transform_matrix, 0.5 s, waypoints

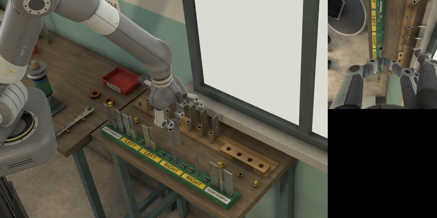R 524 -19 237, 9 7 -99, 86 50 11, 0, tips 0 -12 175, 30 94 176, 0 9 177, -30 94 176. Camera 301 -1243 1365, 12 75 -65, 95 -28 -14
matrix: -0.507 0.857 0.085 0.524 0.861 0.503 0.072 -0.019 0.019 0.110 -0.994 0.237; gripper: 0.000; thumb: 0.000 -0.012 0.175; index: 0.030 0.094 0.176; middle: 0.000 0.009 0.177; ring: -0.030 0.094 0.176

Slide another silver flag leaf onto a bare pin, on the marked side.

matrix: -0.508 0.857 0.086 0.524 0.861 0.503 0.072 -0.019 0.018 0.110 -0.994 0.185; thumb: 0.000 0.005 0.167; middle: 0.000 -0.018 0.162
